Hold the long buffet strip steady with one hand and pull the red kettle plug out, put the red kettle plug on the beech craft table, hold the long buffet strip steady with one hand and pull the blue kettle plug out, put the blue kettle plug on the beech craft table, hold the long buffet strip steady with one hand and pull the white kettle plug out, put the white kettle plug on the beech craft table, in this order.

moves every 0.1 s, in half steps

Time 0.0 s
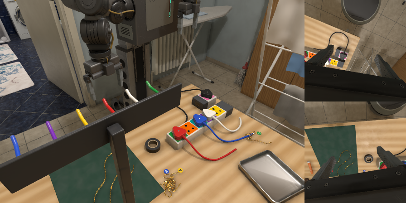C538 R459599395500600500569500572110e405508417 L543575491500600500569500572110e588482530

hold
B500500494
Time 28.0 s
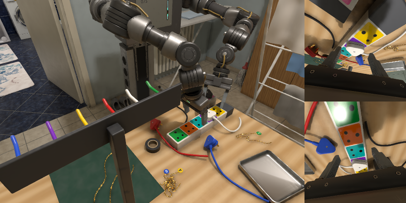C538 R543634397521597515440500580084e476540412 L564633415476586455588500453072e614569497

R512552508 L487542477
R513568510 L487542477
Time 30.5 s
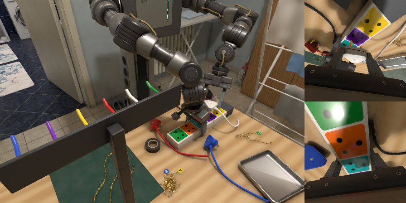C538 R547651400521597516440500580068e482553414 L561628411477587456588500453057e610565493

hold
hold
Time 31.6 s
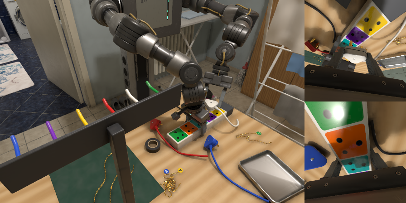C538 R547651400521597515440500580068e482553414 L561628411477587456588500453057e610565492

L513498490505484503500
L520498484510476503500
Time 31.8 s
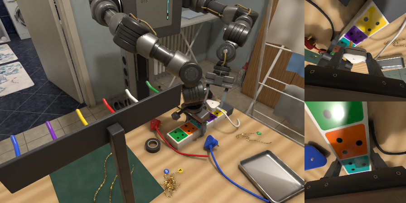C538 R547651400521597515440500580068e482553414 L563627409479588457591503460057e610564492

L527496479512470503500
L530496476511466504500
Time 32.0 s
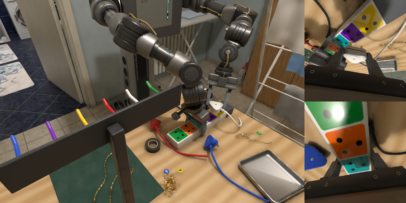C538 R547651400521597515440500580068e482553414 L566627407482589459595505471057e607563490

L530496476511466504500
L530498476511466504500
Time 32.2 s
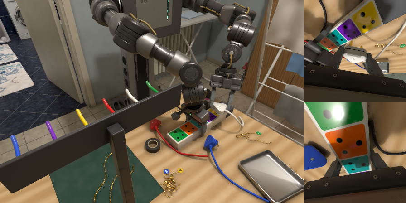C538 R547651400521597515440500580068e482553414 L568627405485590460598507480057e605562488

L528500478510464503500
L527504479510464503500
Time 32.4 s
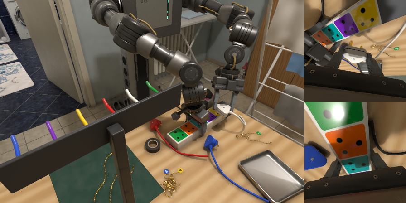C538 R547651400521597515440500580068e482553414 L572627402489592462599510496057e601561485

L525508480508464501500
L523512481507464502500
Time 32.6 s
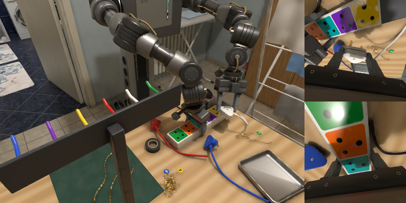C538 R547651400521597515440500580068e482553414 L575629400493593464599511509057e598560483

L520520484507464502500
L517534489507464502500
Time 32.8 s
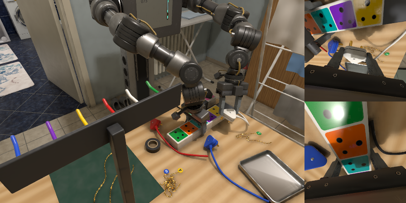C538 R547651400521597515440500580068e482553414 L577631398497594466597512522057e594561481

L511546494506464501500
L506554498504466499500
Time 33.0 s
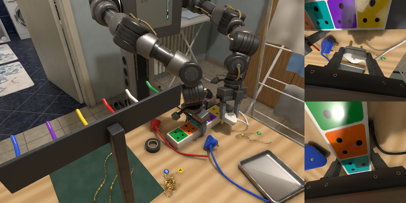C538 R547651400521597515440500580068e482553414 L578637398501595468593511535057e590563479

L503554500503470500500
L501546502502480499500
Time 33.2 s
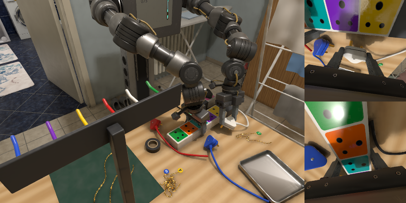C538 R547651400521597515440500580068e482553414 L578642398504595469589511544057e586566478

R500496500500502500516 L501536502500490500517
L501522502
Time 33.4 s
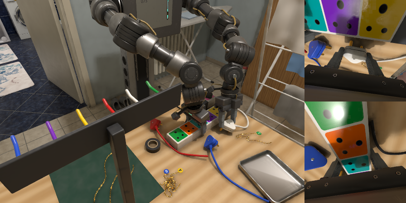C538 R547651400521597515440500580068e482553414 L578645398505595469588510546057e584568478

hold
hold
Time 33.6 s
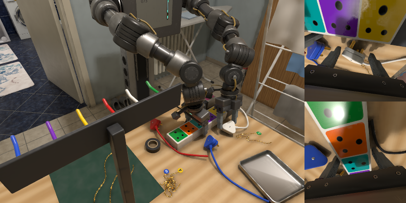C538 R547650400521597515441500580084e482553414 L578646398505595469588511546074e584569478

hold
R498502501
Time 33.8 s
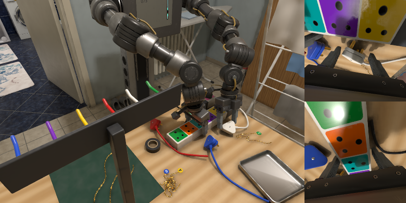C538 R547650400521597515441500580084e482553414 L578646398505595469588511546074e584569478

hold
hold
hold
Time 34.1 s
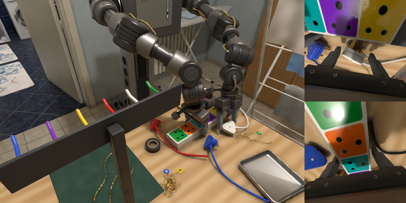C538 R547650400521597515441500580084e482553414 L578646398505595469588511546074e584569478

R495478497 L499474508
R489454493 L497444518e540470509
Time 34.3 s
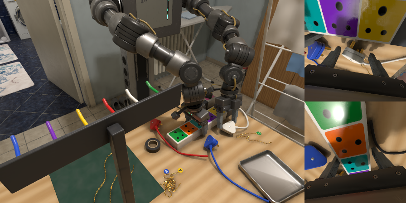C538 R547649400521597515441500580084e481552414 L578645398505595469588511546074e585568478

R484430490 L495418532
R481416492e470434488 L489406547e559454520
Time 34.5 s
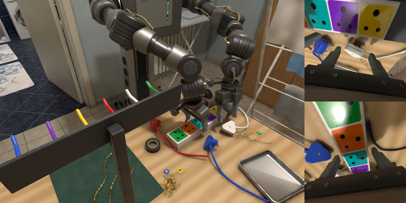C538 R545642398521597515441500581084e479547412 L578637401505595469588511546074e591564480

R474408500e460426488 L483410562e564446526
R468412515 L477426574e560442527
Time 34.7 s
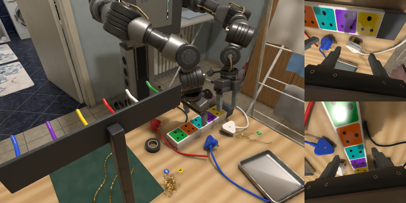C538 R543633398521597515441500581084e475539411 L576627407505595468588511546074e598559483

R459426535 L480450572e551446526
R457444549 L484468554e531458516
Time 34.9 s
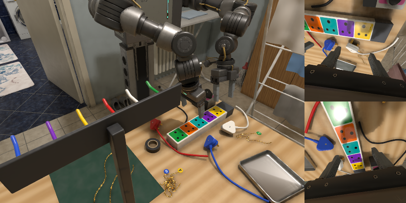C538 R539625401521597515441501581084e469533410 L574621414505595468588511546074e603553486

R463462547 L491486533e513478507
R476472534
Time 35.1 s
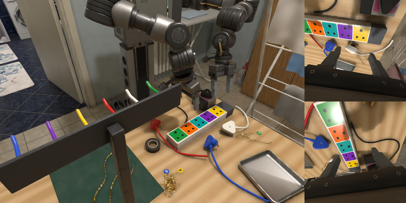C538 R535620406521597515441501581084e463529409 L572619418505595468588511546074e605550487

R485490520
hold
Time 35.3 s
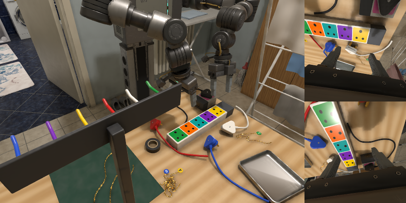C538 R533619409521597515441501581084e461528408 L572619418505595469588511546074e605550487

hold
R501500502
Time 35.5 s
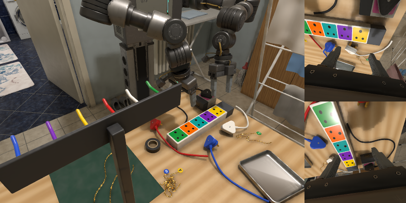C538 R533619409521597515441500581084e461528408 L573619418505595469588511546074e605550487

hold
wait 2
R500502500
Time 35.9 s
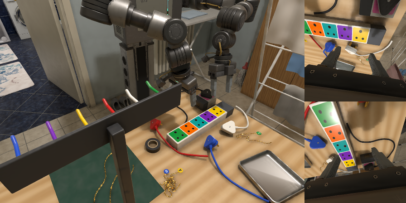C538 R533619409521597515441500580084e461528408 L573619418505595469588511546074e605550487

hold
hold
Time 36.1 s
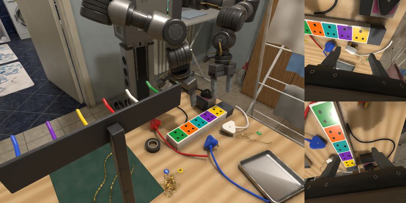C538 R533619409521597515441500580084e461528408 L572619418505595469588511546074e605550487

hold
hold
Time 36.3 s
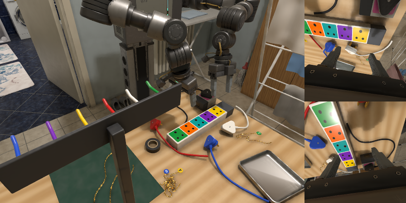C538 R533619409521597515441500580084e461528408 L572619418505595469588511546074e605550487

hold
hold
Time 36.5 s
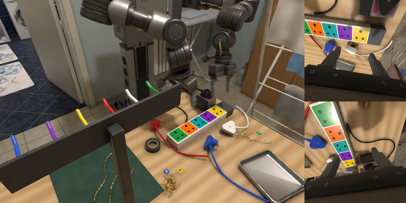C538 R533619409521597515441500580084e461528408 L572619418505595469588511546074e605550487

hold
hold
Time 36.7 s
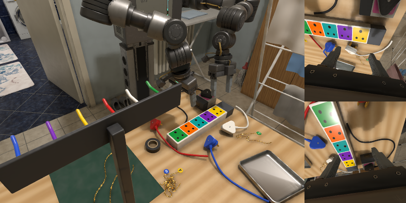C538 R533619409521597515441500580084e461528408 L572619418505595469588511546074e605550487

done
